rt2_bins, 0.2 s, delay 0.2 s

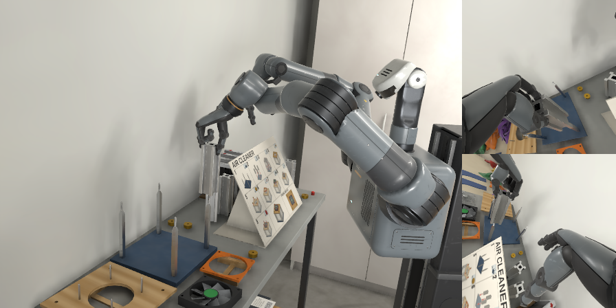R 462 -383 369, 1 0 -100, 94 34 1, 96, tips 17 -13 122, 29 106 123, 6 107 125, -18 107 121. L 543 -135 338, 0 0 -100, -97 23 0, 12, tips 18 -26 123, 25 -64 125, 6 -45 64, -14 -43 56. Base. Camera 515 1078 697, -3 -96 -29, -100 1 6

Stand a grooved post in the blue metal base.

0 128 128 128 128 128 128 0 128 128 128 128 128 128 128 128 128 128 128 128 127 128 118 125 129 132 255 128 128 128 128 128 128 128 128 128 128 128 128 128 128 128
